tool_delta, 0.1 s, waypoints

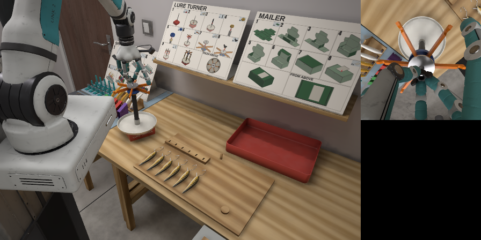R -218 447 1001, 0 100 1, -78 1 -63, 12, tips 0 -14 147, 91 -30 144, 9 12 147, -7 11 147, -90 -29 145. Base. Camera 1561, 0 56 83, 100 1 0

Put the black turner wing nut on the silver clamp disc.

R500501509499501501488t500509495i498501501m496492496r504493496l500500500 B500499500
